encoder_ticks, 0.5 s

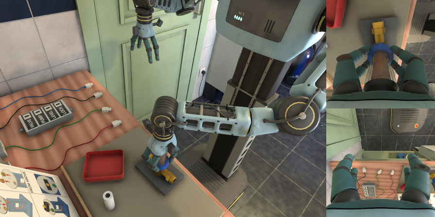R joints -40 43 36 144 58 -109 -72, 251 -367 235, 0 0 -100, 0 100 0, 112, tips 19 -66 131, 19 66 131, -19 66 131, -19 -66 131. L joints 45 7 -64 67 43 -86 49, 480 20 86, 0 0 -100, -100 3 0, 40, tips 19 28 131, 19 -28 131, -19 -28 131, -19 28 131. Torso joints 844. Base. Camera 763 298 688, -51 -52 -68, -75 66 7
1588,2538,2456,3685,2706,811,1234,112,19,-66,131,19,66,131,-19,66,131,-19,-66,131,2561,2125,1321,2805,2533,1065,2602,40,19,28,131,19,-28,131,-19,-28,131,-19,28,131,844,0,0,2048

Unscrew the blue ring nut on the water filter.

1589,2539,2456,3685,2708,810,1235,112,19,-66,131,19,66,131,-19,66,131,-19,-66,131,2486,2080,1454,2808,2405,1018,3317,25,18,18,129,19,-13,127,-19,-13,127,-19,12,127,843,0,0,2048
